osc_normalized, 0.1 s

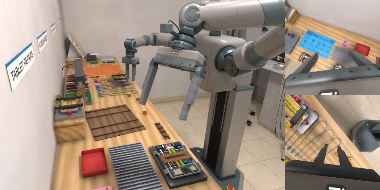R 422 -452 860, 0 0 -100, -64 77 0, 42. L 576 539 1103, 41 25 -88, 52 -85 0, 128. Base. Camera 783 1025 1361, -27 -88 -39, -96 29 1

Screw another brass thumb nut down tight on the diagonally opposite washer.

[0.023, 0.057, 0.000, 0.001, 0.001, 0.114, 0.34, 0.000, 0.000, 0.000, 0.000, 0.000, 0.000, -1.00, 0.000, 0.000, 0.000]
